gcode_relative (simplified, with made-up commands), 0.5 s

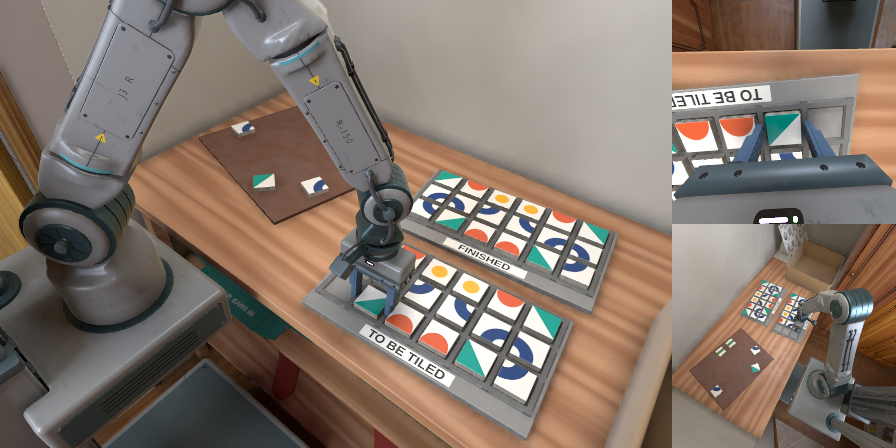R 335 -302 850, -1 0 -100, -6 100 1, 56. Base. Camera -75 -561 1456, 57 47 -67, 64 -77 0

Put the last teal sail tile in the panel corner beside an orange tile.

G91 G1 X4.0 Y12.1 Z26.1 A0.1 B0.1 C-1.5 S51.0
